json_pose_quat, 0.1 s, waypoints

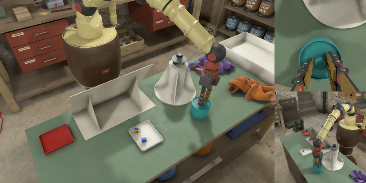R 772 287 880, 0 -1 -100, -36 93 0, 29. Camera 1241 -362 1637, -63 36 -68, 51 86 -2
{"arm": {"position": [0.772, 0.287, 0.880], "rotation": [0.002, 0.181, -0.983, 0.002], "gripper": 0.029}}

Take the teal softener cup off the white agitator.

{"arm": {"rotation": [0.001, 0.186, -0.983, 0.001], "gripper": 0.048}}
